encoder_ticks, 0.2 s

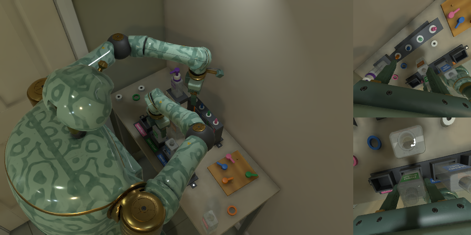R joints 82 -14 -110 72 -121 84 -109, 366 131 920, 1 0 -100, -11 -99 0, 59. L joints 91 18 -92 72 121 -104 31, 542 95 1052, 1 0 -100, -83 -55 0, 74. Torso joints 416. Base. Camera -29 -461 2025, 37 44 -82, 76 -65 -1
2982,1890,800,2871,675,2999,812,59,3082,2256,1001,2872,3421,864,2396,74,416,0,0,2048

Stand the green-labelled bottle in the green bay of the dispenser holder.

2982,1890,800,2872,675,2999,813,71,3083,2256,1001,2873,3421,864,2396,74,416,0,0,2048
